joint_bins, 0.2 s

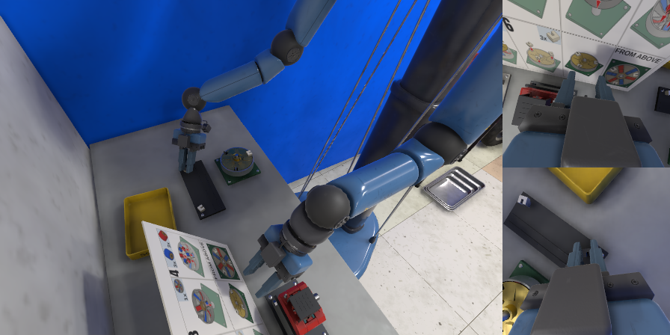R joints 8 22 52 34 -57 -68, 632 -184 34, 39 42 -82, 72 -69 0, 17. L joints 5 3 94 0 -59 0, 591 262 126, 61 6 -79, 9 -100 -1, 40. Torso joints 845. Base. Camera 681 405 681, -29 -58 -76, -90 43 1

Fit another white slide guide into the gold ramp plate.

128 127 139 123 115 129 22 128 128 128 128 128 128 108 128 128 128 128
